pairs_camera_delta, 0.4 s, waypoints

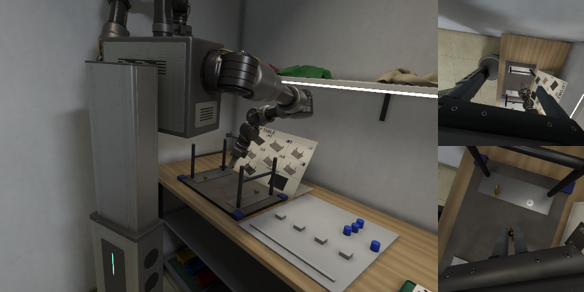R 59 99 1301, -41 82 41, 33 -28 90, 12. L -196 -463 1260, -7 96 28, 83 -10 55, 110. Base. Camera 573, 6 -96 -29

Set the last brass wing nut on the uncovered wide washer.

R: position x=-39 y=+10 z=+87 rotation rx=-2.2 ry=-2.4 rz=-2.6 grip=-12 | L: position x=+0 y=+0 z=+0 rotation rx=+0.0 ry=-0.1 rz=-0.2 | base forward=+0 left=+0 turn_left=+0.0
